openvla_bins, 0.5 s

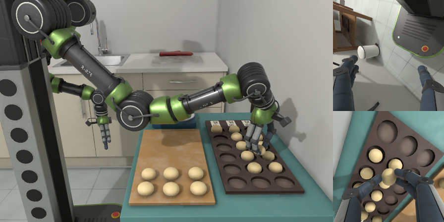R 289 111 829, 1 93 38, -82 22 -53, 26, tips 0 -22 145, 12 21 146, -12 21 146. L -296 160 1319, 21 93 -29, -22 33 92, 126, tips 0 75 145, 12 -74 147, -12 -74 147. Base. Camera 1351, -2 -93 -38

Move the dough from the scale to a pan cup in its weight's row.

159 166 88 128 141 133 21 128 128 128 128 128 128 128 128 128 128 128 128 128 128 128 255 128 128 128 128 128 128 128 128 128 128 128 128
